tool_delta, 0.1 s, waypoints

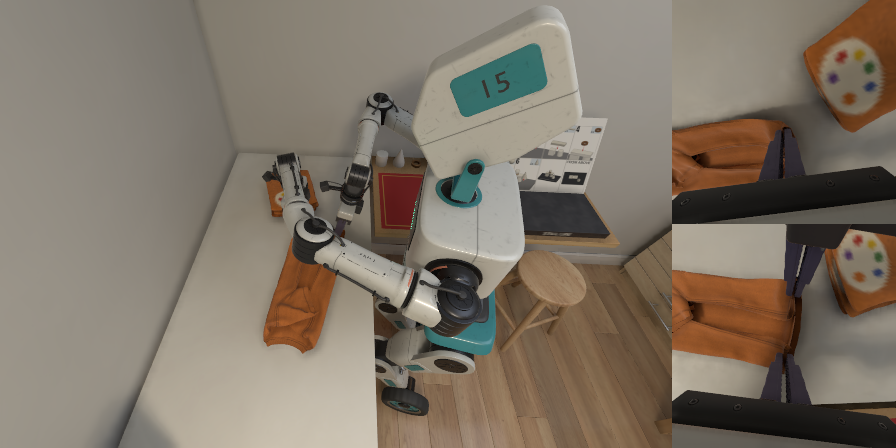R 22 821 663, -18 98 5, 21 -1 98, 7. L -106 821 690, 9 100 -1, 21 -1 98, 4. Base. Camera 1675, 1 77 64, 100 -1 0

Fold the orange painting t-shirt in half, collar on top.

R504501486502500500501 L499501486501500500497 B500500500
